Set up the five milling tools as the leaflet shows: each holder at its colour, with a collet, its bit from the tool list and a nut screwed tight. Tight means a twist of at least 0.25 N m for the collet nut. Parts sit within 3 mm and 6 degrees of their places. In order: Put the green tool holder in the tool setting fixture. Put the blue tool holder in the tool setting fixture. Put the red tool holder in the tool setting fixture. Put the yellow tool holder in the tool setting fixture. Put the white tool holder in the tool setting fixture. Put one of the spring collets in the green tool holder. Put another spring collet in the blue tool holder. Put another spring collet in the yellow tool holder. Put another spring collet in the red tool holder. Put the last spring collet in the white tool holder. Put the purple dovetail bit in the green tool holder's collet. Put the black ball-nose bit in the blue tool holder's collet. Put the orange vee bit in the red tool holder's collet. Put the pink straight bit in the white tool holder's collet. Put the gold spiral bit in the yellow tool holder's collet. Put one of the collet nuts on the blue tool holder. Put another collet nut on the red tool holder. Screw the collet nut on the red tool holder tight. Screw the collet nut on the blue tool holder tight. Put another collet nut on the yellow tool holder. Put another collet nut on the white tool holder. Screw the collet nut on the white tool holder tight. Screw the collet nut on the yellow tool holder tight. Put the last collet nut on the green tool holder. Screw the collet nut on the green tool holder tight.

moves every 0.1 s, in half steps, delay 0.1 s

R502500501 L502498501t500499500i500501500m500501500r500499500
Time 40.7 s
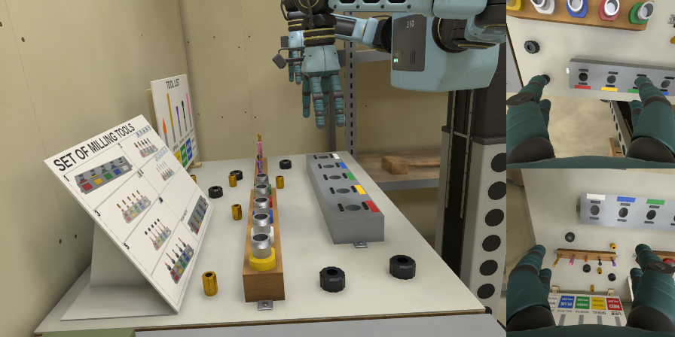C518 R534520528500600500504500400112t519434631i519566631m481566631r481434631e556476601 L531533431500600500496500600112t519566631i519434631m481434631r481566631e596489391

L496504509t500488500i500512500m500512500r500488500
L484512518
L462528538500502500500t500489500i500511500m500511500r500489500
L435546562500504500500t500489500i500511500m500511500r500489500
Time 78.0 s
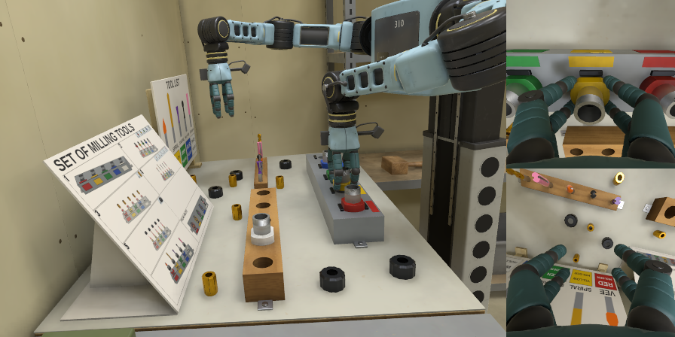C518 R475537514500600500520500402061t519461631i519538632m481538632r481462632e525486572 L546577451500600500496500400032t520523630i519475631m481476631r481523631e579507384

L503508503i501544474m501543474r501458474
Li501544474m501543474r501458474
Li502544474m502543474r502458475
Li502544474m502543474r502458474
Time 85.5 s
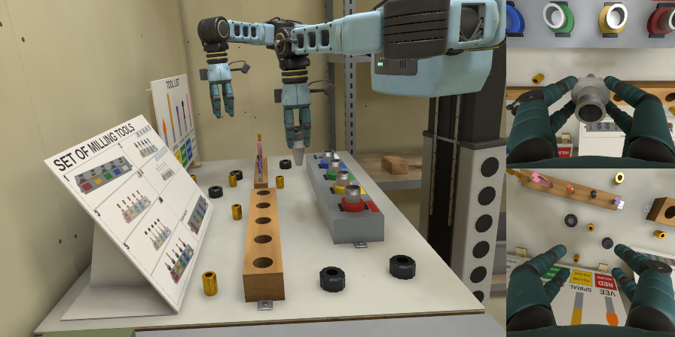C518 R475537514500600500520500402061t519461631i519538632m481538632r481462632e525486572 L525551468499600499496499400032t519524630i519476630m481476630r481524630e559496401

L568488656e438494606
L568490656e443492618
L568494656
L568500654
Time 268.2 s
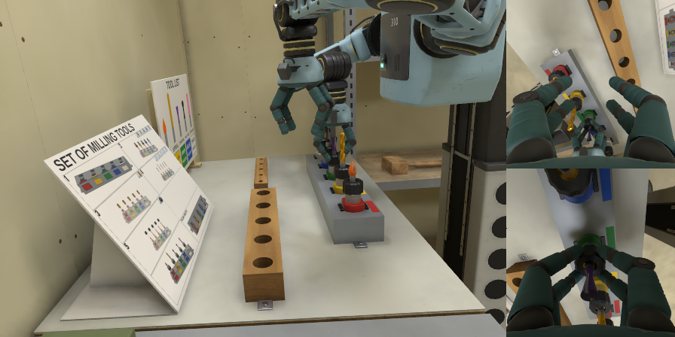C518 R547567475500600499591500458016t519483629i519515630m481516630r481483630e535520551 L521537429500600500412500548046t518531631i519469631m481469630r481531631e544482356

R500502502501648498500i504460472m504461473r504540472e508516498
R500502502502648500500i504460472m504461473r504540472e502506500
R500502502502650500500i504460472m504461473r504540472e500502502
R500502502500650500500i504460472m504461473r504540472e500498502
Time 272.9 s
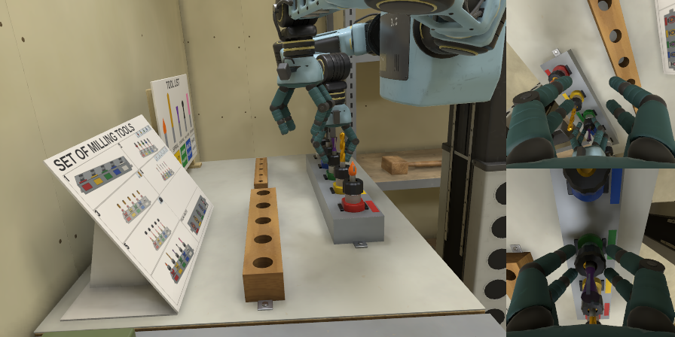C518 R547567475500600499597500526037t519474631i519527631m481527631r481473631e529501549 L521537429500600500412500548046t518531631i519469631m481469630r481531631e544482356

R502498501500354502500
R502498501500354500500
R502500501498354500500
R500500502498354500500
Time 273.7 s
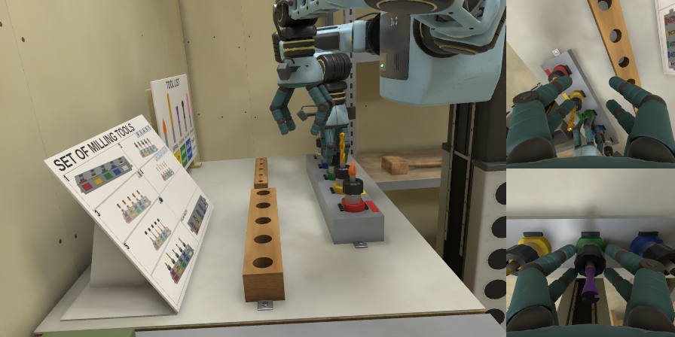C518 R547567475500600500500500600037t519474631i519527631m481527631r481473631e529495548 L521537429500600500412500548046t518531631i519469631m481469630r481531631e544482356

hold
R500500502
R502500501
Rt500505500i500495500m500494500r500505500
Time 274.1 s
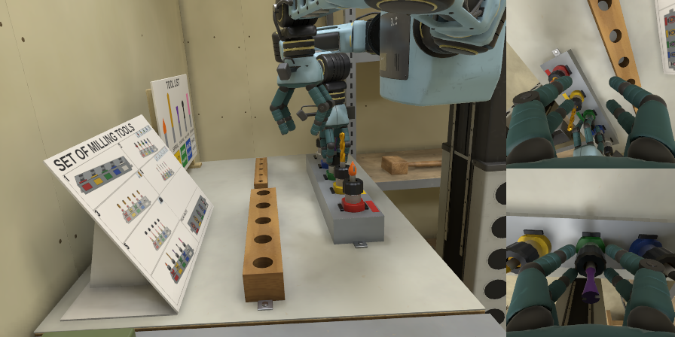C518 R546567475501600500499500600037t519474631i519527631m481527631r481473631e529495548 L521537429500600500412500548046t518531631i519469631m481469630r481531631e544482356

R502500501500502500500t500510500i500490500m500490500
R502500501500504500500t500504500m500495500r500505500
R502500501500508500500t500504500i500496500m500495500r500505500
R502500501500518500500t500499500i500501500m500496500r500505500
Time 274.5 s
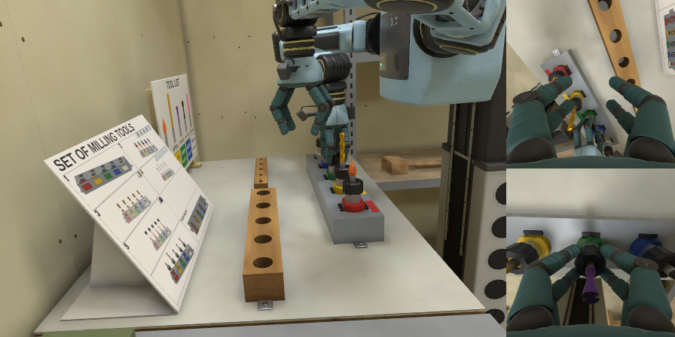C518 R547567475501600500501500600024t519480631i519519631m481520631r481479631e529495548 L521537429500600500412500548046t518531631i519469631m481469630r481531631e544482356

R502500501500556500500t500501500i500498500m500498500r500501500
R502500501500598500500t500512496i500481493m500482493r500517494
R502500501500630500500t500522491i500467484m500469484r500530485e502512501
R502500501500642500500t500524488i500464479m500465479r500535480
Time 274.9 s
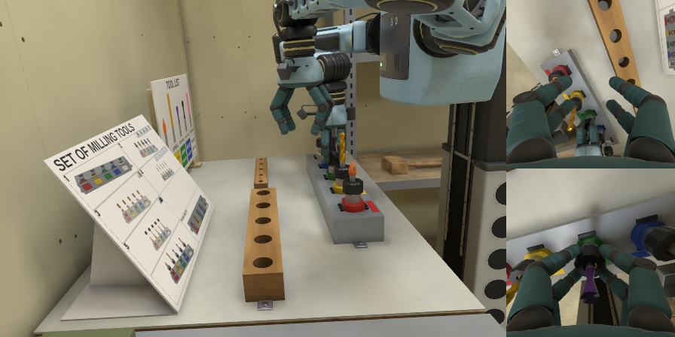C518 R547567475501600499547500588019t519482630i519517631m481517631r481482631e529497548 L521537429500600500412500548046t518531631i519469631m481469630r481531631e544482356

R502498500502646500500t499524488i500464478m500465478r500535479
R500498500502646500500t499525487i500463476m500464477r500536477
R500498502502646500500t498524488i500464477m500465478r500535478
R500498502500646500500r500535479
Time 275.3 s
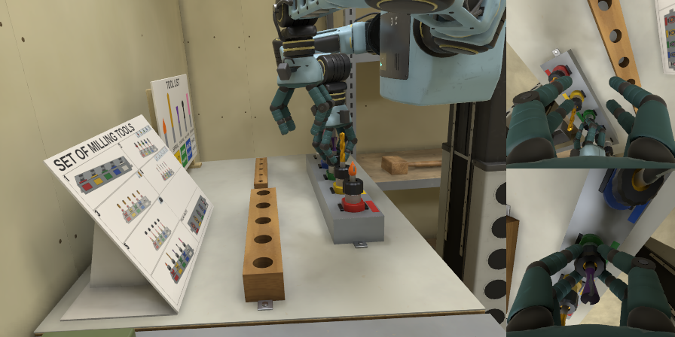C518 R547567475501600500598499521017t520483630i519516630m481516630r481483630e529501549 L521537429500600500412500548046t518531631i519469631m481469630r481531631e544482356

R500498502500648500500
R500496502500648500500e504516507
R502496501500646500500
R502498501502646500500
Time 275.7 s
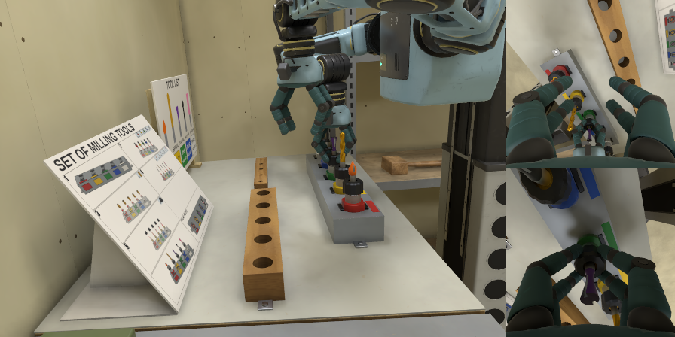C518 R547567475500600499571499430017t520483630i519516630m481516630r481483630e530504550 L521537429500600500412500548046t518531631i519469631m481469630r481531631e544482356

R502498501502646500500
R502496501502646500500
R502496501500646500500t499523488
R502498501500646500500
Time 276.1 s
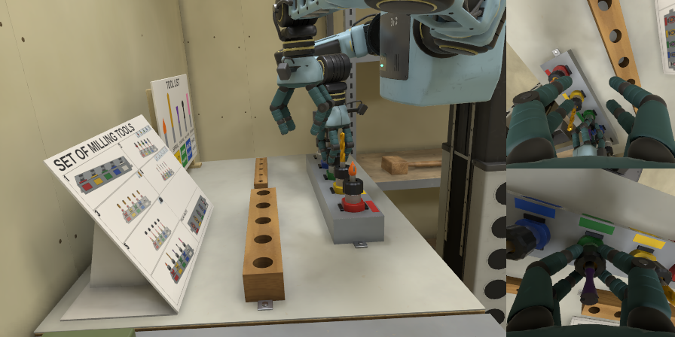C518 R547568475500600500503500400017t520483630i519516630m481516630r481483630e531509550 L521537429500600500412500548046t518531631i519469631m481469630r481531631e544482356

R502498501500646500500e507522504
R502496501500646500500
R502496501500646500500
R502496501500646498500
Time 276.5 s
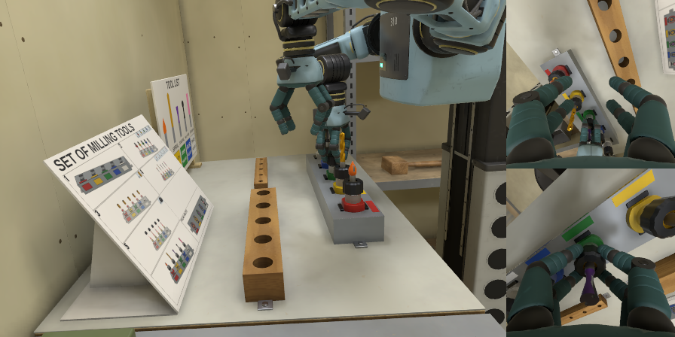C518 R546568475500600500418500442017t520483630i519516630m481516630r481483630e533514550 L521537429500600500412500548046t518531631i519469631m481469630r481531631e544482356

R504496501500646498500
R504496501500646500500
R504496499500648500500e510528499
R504496499500646500500
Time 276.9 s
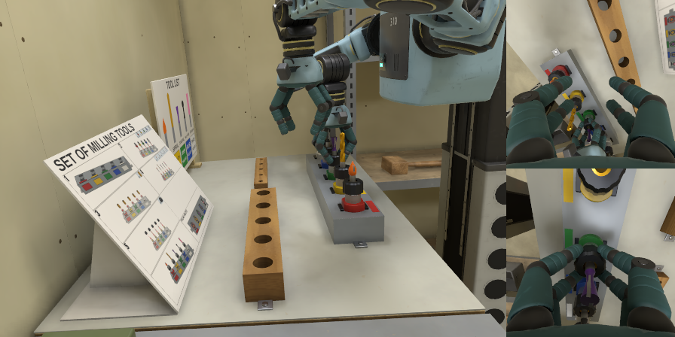C518 R546568476500600500401500515017t520483630i519516630m481516630r481483630e535520551 L521537429500600500412500548046t518531631i519469631m481469630r481531631e544482356

R504496499500646500500
R502496501500638500500
R502496500500598500500
R502496500500552500500
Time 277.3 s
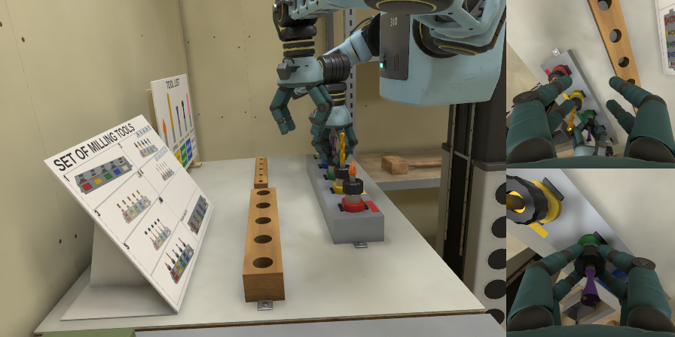C518 R547568476500600500445500583017t520483629i519516630m481516630r481483630e537525550 L521537429500600500412500548046t518531631i519469631m481469630r481531631e544482356

hold
Rt498520491i501466480m501468481r501531483
Rt498515494i501473486m501475487r501524488
Rt498518492i501469482m501471484r501528485
Rt499510497i501483493m501484494r501515494
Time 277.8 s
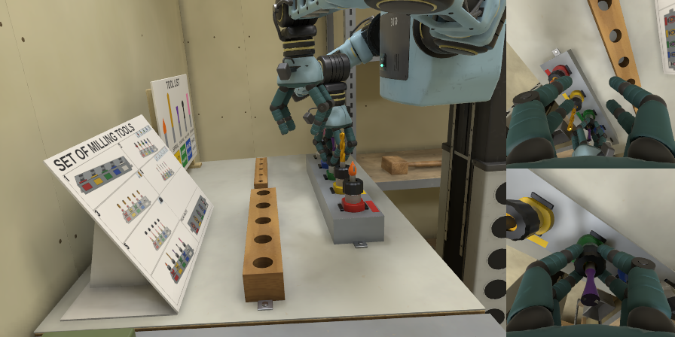C518 R547568475500600500448500585018t520483630i519517630m481516630r481483630e537526550 L521537429500600500412500548046t518531631i519469631m481469630r481531631e544482356

R502496501498498500500t500501500i500499500m500499500r500501500
R502496501498494500500t500498500i500502500m500502500r500498500
R502498500500490500500t500497500i500504500m500504500r500497500
R502498500500464500500t500494500i500507500m500508500r500494500
R502500501500422500500t499492500i500508500m500509500r500493500e488474501
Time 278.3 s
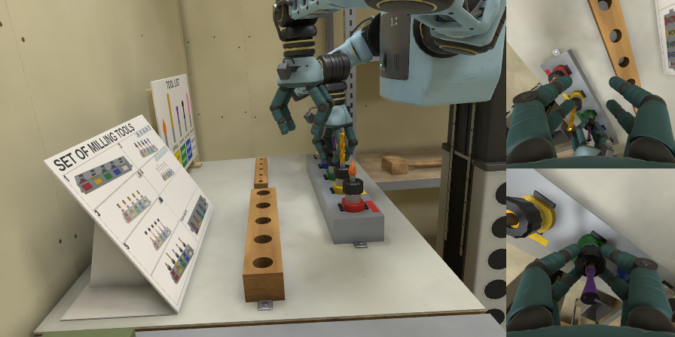C518 R547567475500600499442501581027t520479630i519521631m481521631r481478631e537525550 L521537429500600500412500548046t518531631i519469631m481469630r481531631e544482356

R502500501500384500500t499495500
R502500501500362500500i500503500m500503500r500497500
R502498501498356500500
R502498501498354500500m500499500
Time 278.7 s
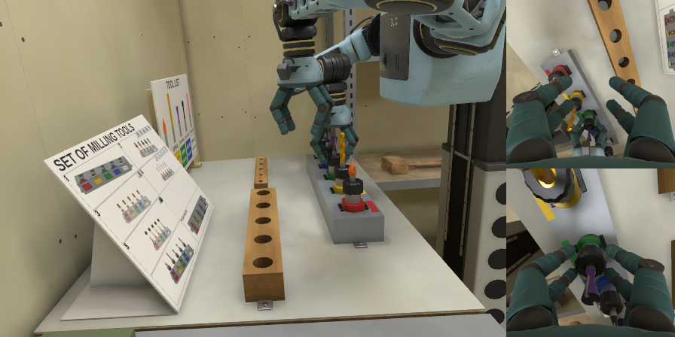C518 R547567475500600500402500520037t519474630i519527631m481527631r481473631e535520550 L521537429500600500412500548046t518531631i519469631m481469630r481531631e544482356

R500498502498354500500e488464503
R500500502500354500500
R500500502500354500500t500500501
R502500500500354500500
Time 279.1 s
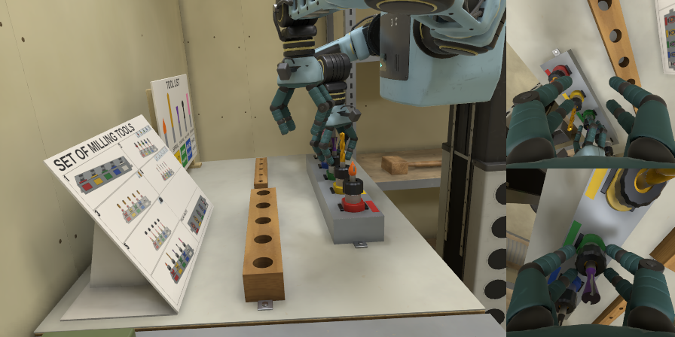C518 R547567475500600499429500429038t519473631i519527631m481527631r481473631e533514551 L521537429500600500412500548046t518531631i519469631m481469630r481531631e544482356

R502498500500354500500
R502498501500354500500e491468498
R502498501498354500500
R502500501498354500500
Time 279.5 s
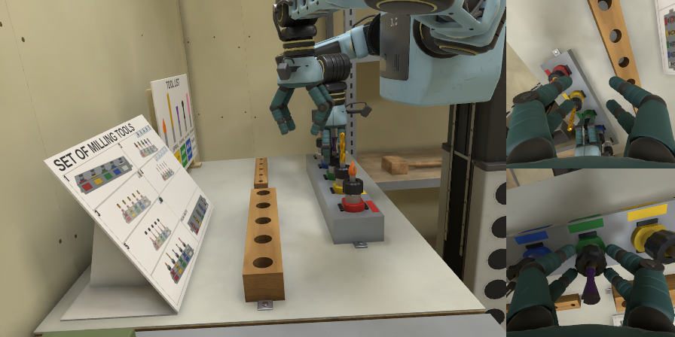C518 R547567475501600500498500400037t519473631i519527631m481526631r481473631e531509550 L521537429500600500412500548046t518531631i519469631m481469630r481531631e543482356

R502500501500354500500
R500498502500354502500
R502498500500354502500
R502498500500354500500e493470496
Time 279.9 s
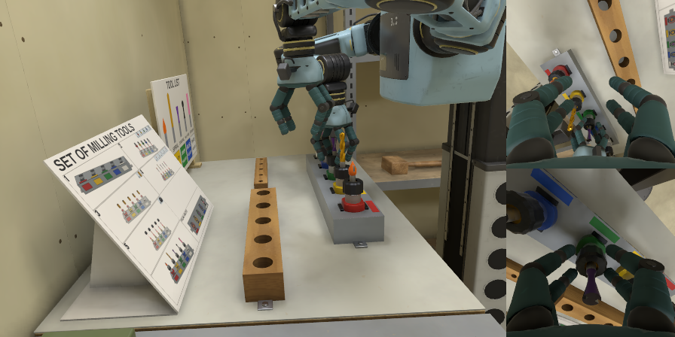C518 R547567475500600500582500443037t519473631i519527631m481526631r481473631e530505550 L521537429500600500412500548046t518531631i519469631m481469630r481531631e543482356

R502500501500354500500
R502500501498354500500
R502500501498354500500
R502498501499354502500
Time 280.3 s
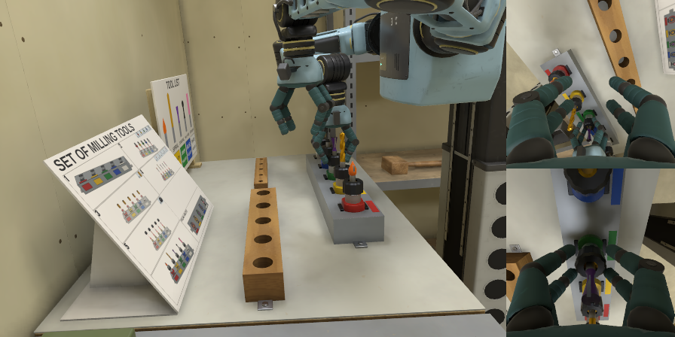C518 R547567475501600499596499527037t519473631i519527631m481526631r481473631e529500549 L521537429500600500412500548046t518531631i519469631m481469630r481531631e543482356

R500498502500354502500
R502498500500354502500
R502498500500354500500
R502500501498354500500e497476497
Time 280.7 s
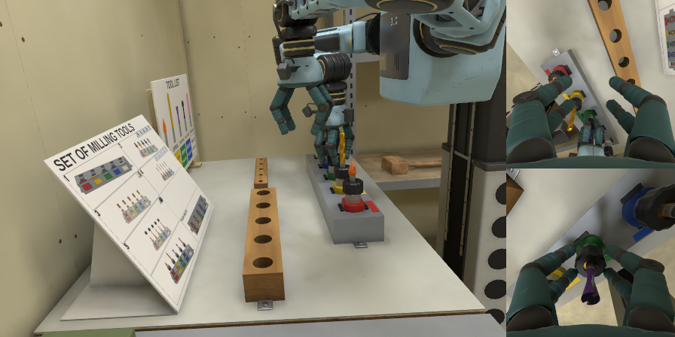C518 R547567475500600500551500586037t519473631i519527631m481526631r481473631e529497548 L521537429500600500412500548046t518531631i519469631m481469630r481531631e544482356

R502500501498380500500
R502500501498428500500
R502498501500470500500
R500500502500492500500
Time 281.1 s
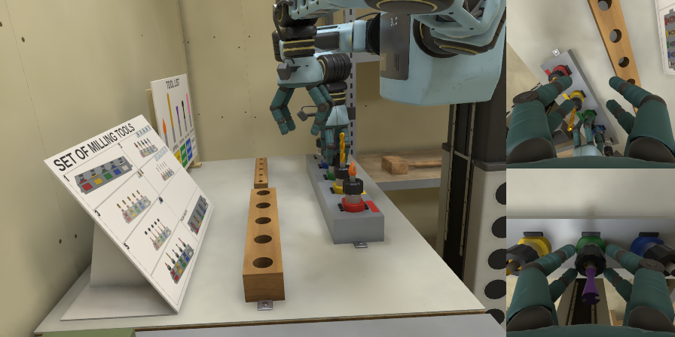C518 R547567475501600500499500600037t519473631i519527631m481526631r481473631e529494548 L521537429500600500412500548046t518531631i519469631m481469630r481531631e544482356

hold
hold
R502498501500502500500t500506500i500494500m500495500r500505500
R502498501500504500500i500490500r500510500
R502498501500508500500t500506500i500495500m500495500
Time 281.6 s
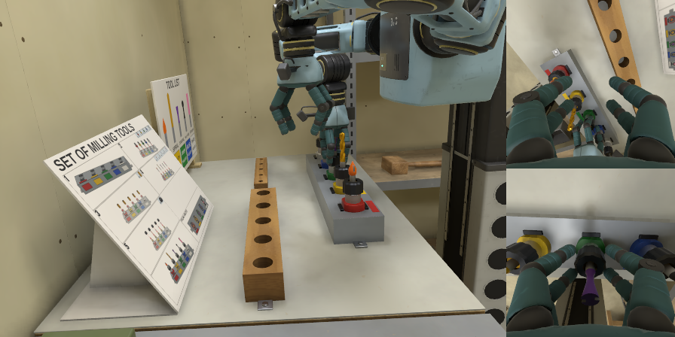C518 R547567475501600499500501600029t519478631i519523631m481523631r481477631e529494548 L521537429500600500412500548046t518531631i519469631m481469630r481531631e544482356

R502500501500518500500t500506500i500495500m500495500r500504500
R502500501500556500500i500499500m500495500r500498500
R502500501500598500500t500506498i500491498m500492498r500509498
R502500501500630500500t500516493i500475489m500477490r500525489
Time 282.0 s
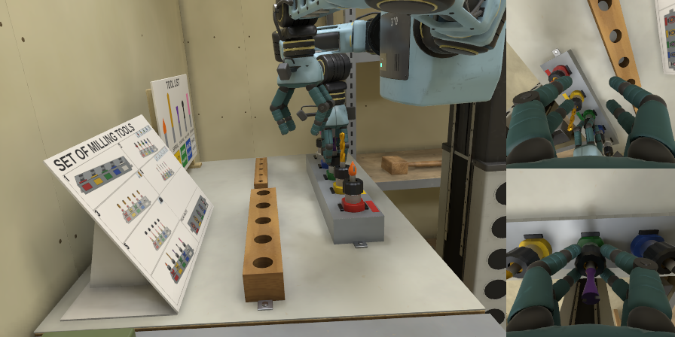C518 R547567475501600499520500598023t519481632i519520631m481520631r481479631e529496548 L521537429500600500412500548046t518531631i519469631m481469630r481531631e544482356

R502500501500642500500t500524488i500464480m500466481r500537480
R502500501502646500500i500467481r500534481
R502498501502646500500t499520490i500469483m500470484r500531483e501514504
R502498501502646500500t498519491i500470484m500472485r500530484
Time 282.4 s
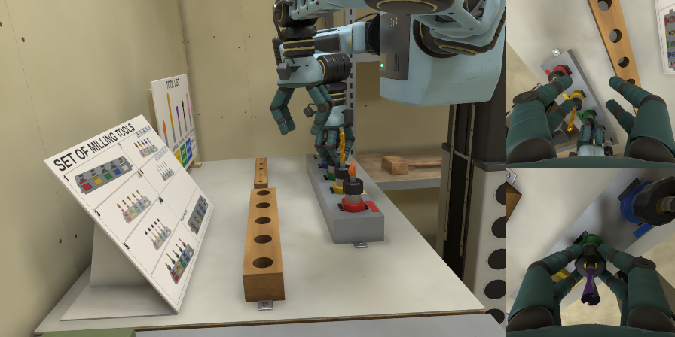C518 R547568475501600499586500551017t520484630i519517630m481517630r481483630e529500549 L521537429500600500412500548046t518531631i519469631m481469630r481531631e544482356

R502498501500646500500i500471484r500529484
R502498501500646500500
R502498501500646500500i500470484
R502498501502646500500
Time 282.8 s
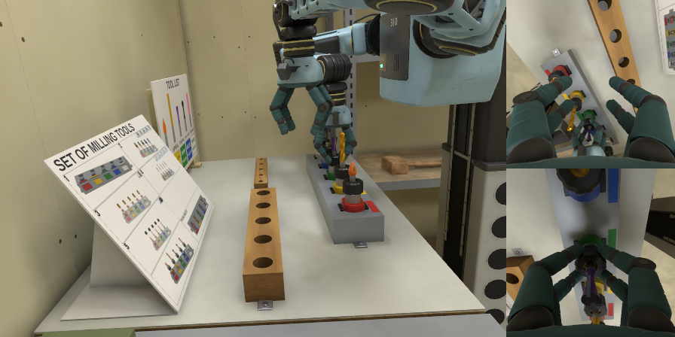C518 R547568475500600499594500467017t520484630i519517630m481517630r481483630e530503549 L521537429500600500412500548046t518531631i519469631m481469630r481531631e544482356

R502498501502646500500
R502498501500646498500
R502498501500646500500e506520507
R502498501500646500500i500469483m500471484r500530484
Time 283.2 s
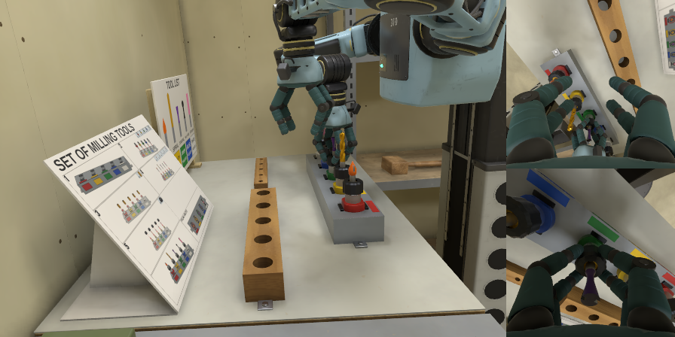C518 R547568475500600499535499406017t519484630i519517630m481517630r481483630e531508550 L521537429500600500412500548046t518531631i519469631m481469630r481531631e544482356

R502498501500646500500
R502498501500646498500
R502498501500646498500
R502498501500646498500e509526502
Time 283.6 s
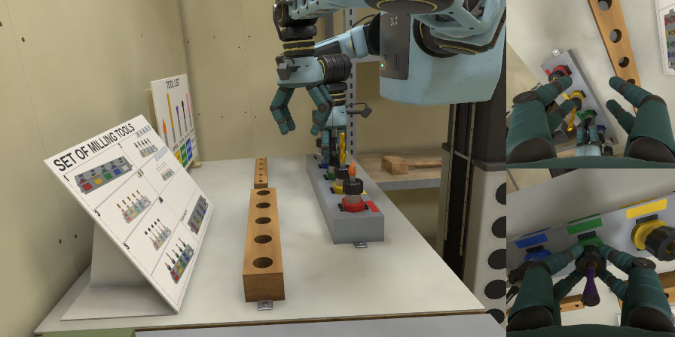C518 R547568475500600499442500419017t519484630i519517630m481517630r481483630e532513551 L521537429500600500412500548046t518531631i519469631m481469630r481531631e544482356

R502498501500646500500
R502498501500646500500
R502498501500646500500
R502498501500646498500
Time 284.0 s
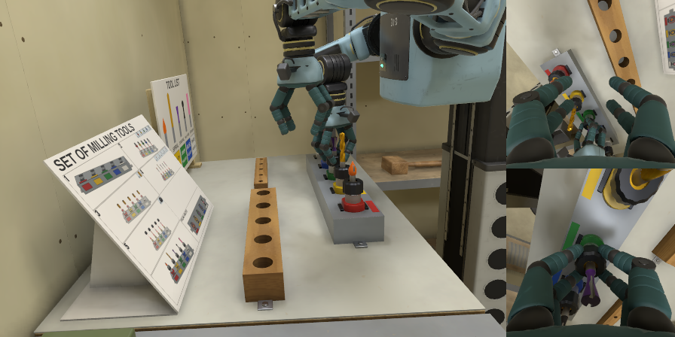C518 R547568475500600500402500482017t519484630i519517630m481517630r481483630e534518551 L521537429500600500412500548046t518531631i519469631m481469630r481531631e544482356

R502498501500646500500e513530501
R502498501500646500500
R502498501500638500500
R502498500500598500500
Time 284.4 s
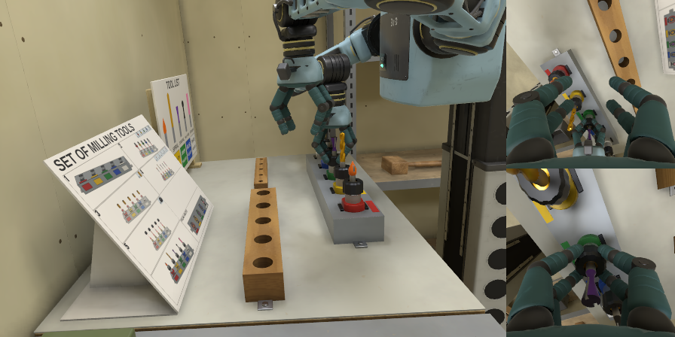C518 R547568475500600500423500563017t519484630i519517630m481517630r481483630e536524550 L521537429500600500412500548046t518531631i519469631m481469630r481531631e544482356

R502498501500552500500
hold
hold
hold
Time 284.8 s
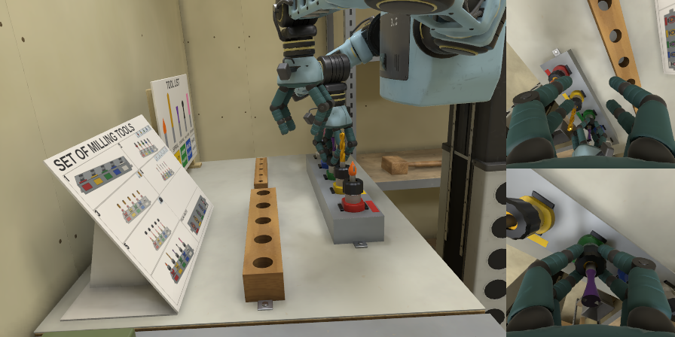C518 R547568475500600500447501585017t519484630i519517630m481517630r481483630e537526550 L521537429500600500412500548046t518531631i519469631m481469630r481531631e544482356

hold
Rt499510496i500483493m500484493r500516493
R502498501500496500500t499500500i500499500m500501500r500501500
R502498501500492500500t500498500i500502500m500502500r500498500
R502498501500482500500t500496500i500504500m500504500r500497500
R502498501498446500500t500493500i500507500m500507500r500493500
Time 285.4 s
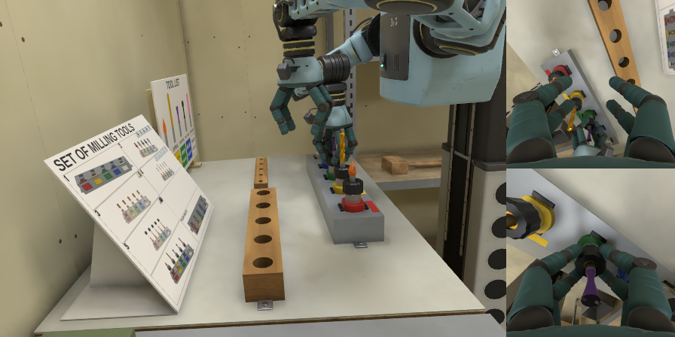C518 R547568475500600500445500583022t519481630i519519631m481520630r481481631e537525550 L521537429500600500412500548046t518531631i519469631m481469630r481531631e544482356

R502498501498406500500t499492500i500508500m500508500r500492500e489472505
R500498502498378500500m500505500r500494500
R500500502500366500500t499498500i500502500r500498500
R500500500500364500500
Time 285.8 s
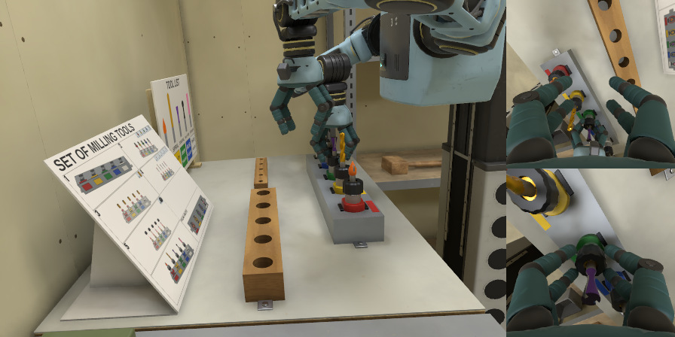C518 R547568475500600499406500533038t519473630i519527631m481527631r481473631e535520551 L521537429500600500412500548046t518531631i519469631m481469630r481531631e544482356

R502500500500362500500
R502498500498362500500e488464501
R502498501498362500500
R502498501498362500500
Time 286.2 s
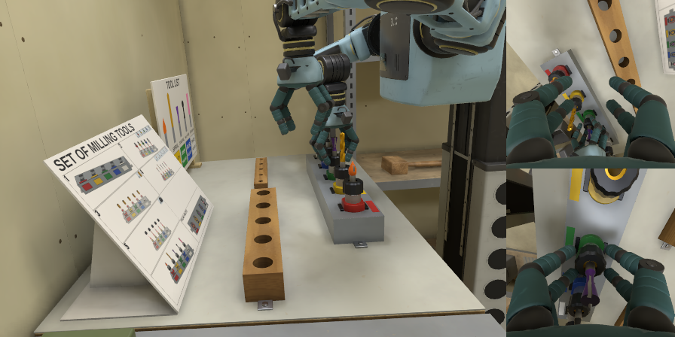C518 R547568475500600500407500462037t518474630i519527631m481527631r481474631e533515551 L521537429500600500412500548046t518531631i519469631m481469630r481531631e543482356

R502500501500362500500
R502500501500362500500
R502500501500364500500
R500498500500364500500
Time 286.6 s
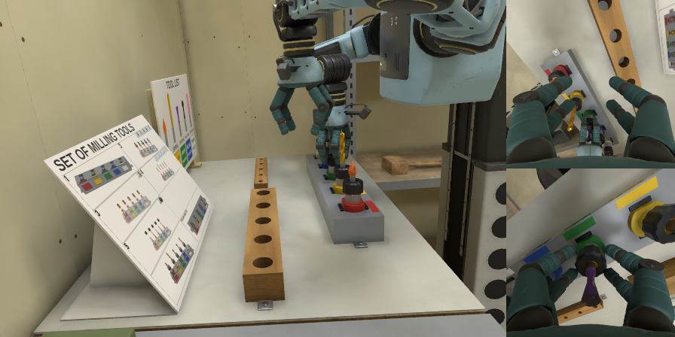C518 R547568475500600500465500406037t518474630i519527631m481527631r481474631e532510550 L521537429500600500412500548046t518531631i519469631m481469630r481531631e543482356

R500498502500362500500e491468498
R502498501500362500500
R502500501498362500500
R502500500498362500500
